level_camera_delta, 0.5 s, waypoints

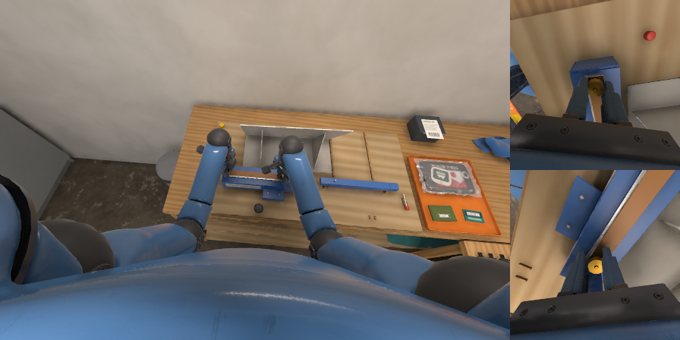R 117 803 388, 0 100 0, -59 0 81, 24. L -118 804 417, 0 100 0, 42 0 91, 24. Base. Camera 1711, 0 89 46, 100 0 0

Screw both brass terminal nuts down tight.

R498500509500592500495 L498499499500606500515 B500500500
